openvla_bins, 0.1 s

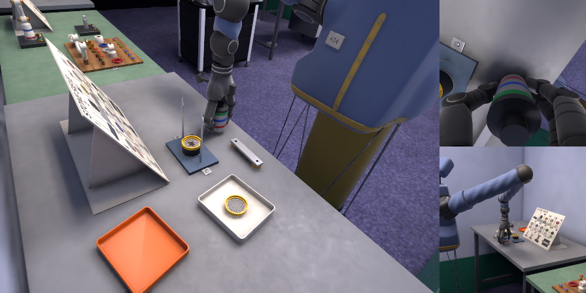R -9 -81 858, -8 76 65, 49 -54 68, 48, tips 0 -37 176, 15 33 178, -15 34 178. Base. Camera 1347, 8 -76 -65

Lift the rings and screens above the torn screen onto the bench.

129 130 129 128 128 128 55 128 128 128 128 128 128 128 128 128 128 128 128
